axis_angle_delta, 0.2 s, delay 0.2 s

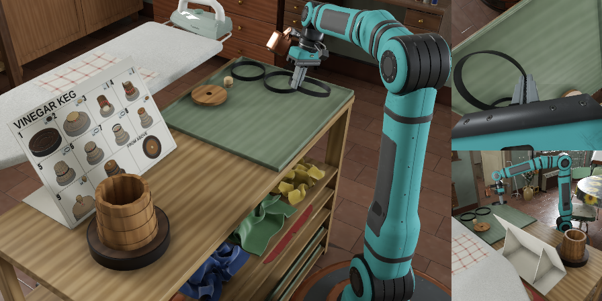R 558 -330 102, 8 28 -96, 25 92 29, 3. Camera -172 965 938, 49 -63 -60, -79 -62 0

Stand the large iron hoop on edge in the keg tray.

position: 0.8 6.5 3.1; rotation: 0.97 -0.25 0.00 20.3; gripper: 0.0
